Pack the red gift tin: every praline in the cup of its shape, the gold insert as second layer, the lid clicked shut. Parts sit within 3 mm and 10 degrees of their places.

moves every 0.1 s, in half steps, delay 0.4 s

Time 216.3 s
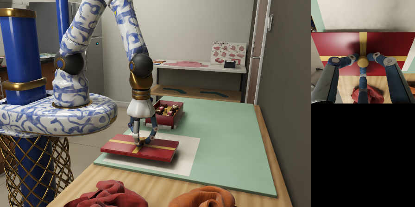C517 R492587443501600500570499428022t500481646i517509646m483510646e458462481

R534474590502454500500
R534480592502450500500
R534484592502448500500
R534488592502448500500
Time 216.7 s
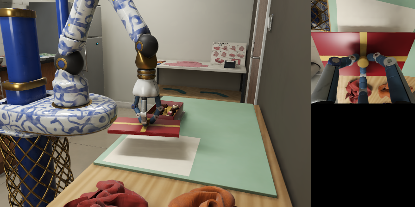C517 R495575453501600500580499440022t500481646i516510646m483510646e449456489

R534490592502448500500
R536490593502448500500
R536492593502448500500
R533494594502450500500
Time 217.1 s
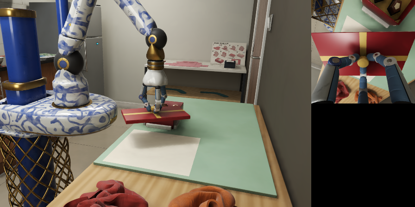C517 R503570475500600500597500477022t500481646i517509646m484510646e445454495

R533496594502450500500
R534498592500448500500
R534500592500450500500
R534502590502454500500
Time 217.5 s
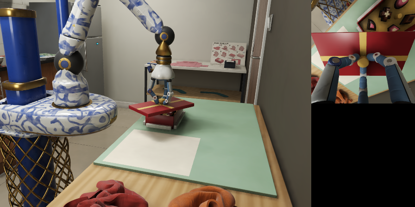C517 R510568495499600500599501516022t500481646i517509646m484510646e447455499

R530506581502462500500
R524510565502470500500
R515516543500478500500
R507518522500486500500
